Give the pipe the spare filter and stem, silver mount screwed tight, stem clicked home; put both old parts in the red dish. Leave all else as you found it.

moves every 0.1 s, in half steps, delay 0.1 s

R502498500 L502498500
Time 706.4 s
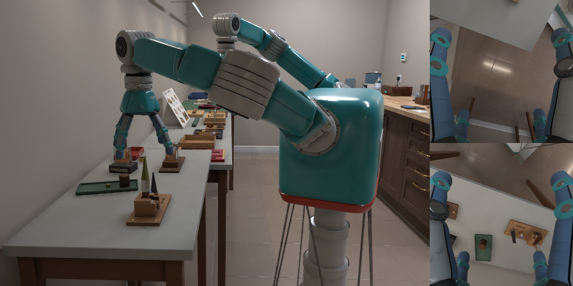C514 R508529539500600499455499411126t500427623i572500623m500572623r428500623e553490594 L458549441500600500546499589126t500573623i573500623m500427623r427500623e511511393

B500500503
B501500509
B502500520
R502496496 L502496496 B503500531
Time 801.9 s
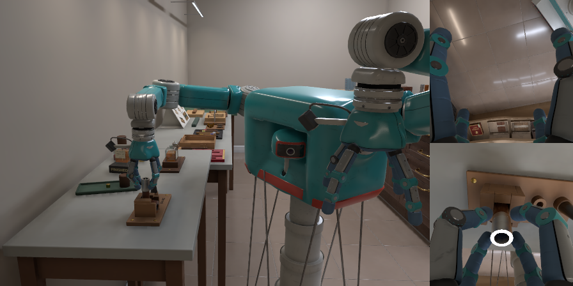C514 R451585479500600500564500577032t500477623i523500623m500523623r477500623e456532551 L553549370500600501454499589126t500573623i573500623m500427623r427500623e622511385

R502498502500500500500
R502498502
R502498500500502500500t500505500i497500501m500495500r504500500
R504500500500506500500i490500501r510500500
R504500500500514500500t500505500i490500500m500494500r507500500
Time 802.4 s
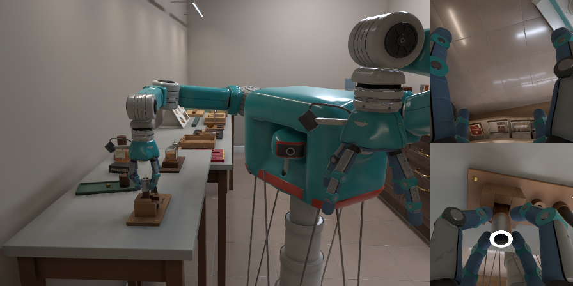C514 R451585479500600500562500579028t500479623i522500623m500521623r479500623e456532551 L553549370500600501454499589126t500573623i573500623m500427623r427500623e622511385

R502500502500532500500t500505500i494500500m500494500r505500500e500496498
R502498502500550500500t500505500i498500499m500494500r501500500
R502498500500574500500t500515491i476500485m500478486r524500486
R502500500500592500500t500528478i460500464m500462466r540500465e502492498
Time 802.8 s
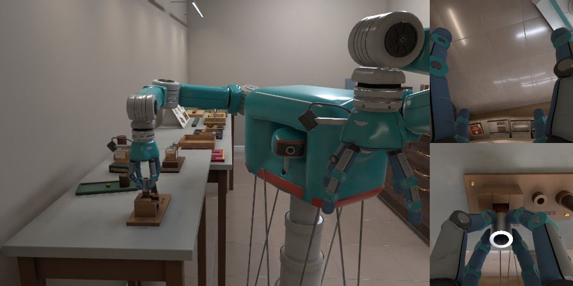C514 R452585479500600500578500563020t500484624i516500624m500517624r483500624e456531551 L553549370500600501454499589126t500573623i573500623m500427623r427500623e623511385

R502498500500600502500t500531474i458500458m500459459r542500458
R502496500500602502500t500528477i460500462m500462463r540500462
R502496502498602502500t500531473i457500454m500459456r543500455
R502498502498602502500t500532471i456500451m500458453r544500452e500494500
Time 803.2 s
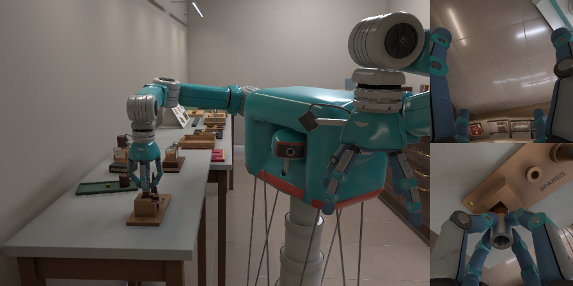C514 R452586479500600500599500485015t500486622i514500622m500514622r485500622e457530551 L553549370500600501454499589126t500573623i573500623m500427623r427500623e622512385

R500498502500602500500t500533470i456500448m500457450r544500449
R500496500500602500500t500533469i456500447m500457449r544500448e502490496
R502496500498602502500
R502496502498602502500
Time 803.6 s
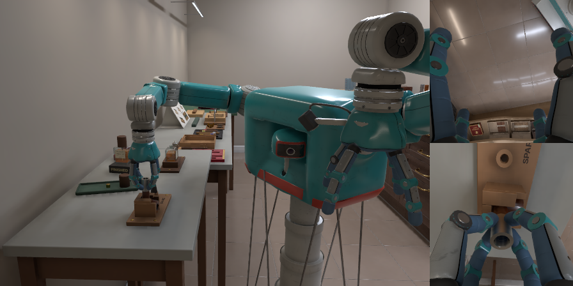C514 R452586478500600500561500421015t500486621i514500622m500514622r486500622e457528551 L553549370500600501454499589126t500573623i573500623m500427623r427500623e623511385

R502498502500602500500i455500446m500457448r545500447e502492496
R500498502500602500500
R502498500500602500500e504486498
R502496502500602502500
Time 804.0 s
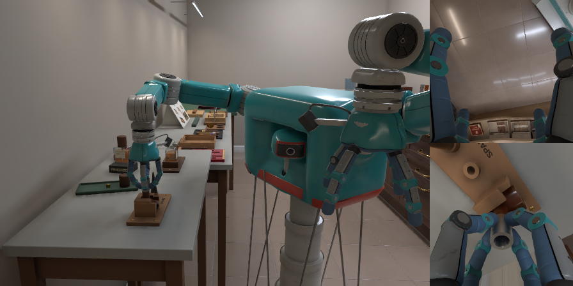C514 R452586478500600500498500400015t500486621i514500622m500514622r486500622e457527551 L553549369500600501454499589126t500573623i573500623m500427623r427500623e623511385

R502496502500602502500
R502496502498602500500
R502498502498602500500e502488498
R502498502500602500500
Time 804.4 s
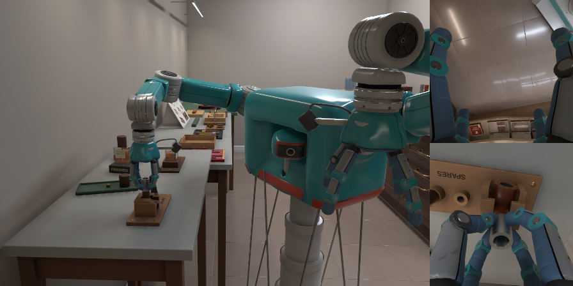C514 R452586479500600500429500430015t500486621i514500622m500514622r486500622e458525551 L553549370500600501454499589126t500573623i573500623m500427623r427500623e622512385

R502496500500602500500
R502498502500602502500
R502498502500602502500e506482496
R502496502500598500500
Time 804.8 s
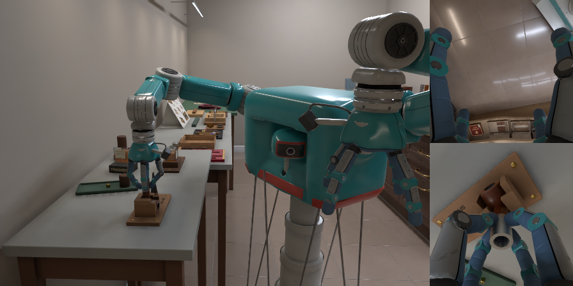C514 R452586479500600500400500500015t500486621i514500622m500514622r486500622e458522550 L553549370500600501454499589126t500573623i573500623m500427623r427500623e622511385

R500496500500576500500
R500496500500550500500
R502496502500526500500
hold
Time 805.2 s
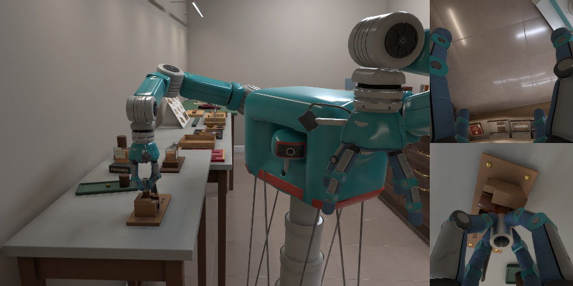C514 R452586479500600500417500556015t500486621i514500622m500514622r486500622e459520549 L553549370500600501454499589126t500573623i573500623m500427623r427500623e622511385

hold
R502498500500500502500
hold
R502496502500500500500
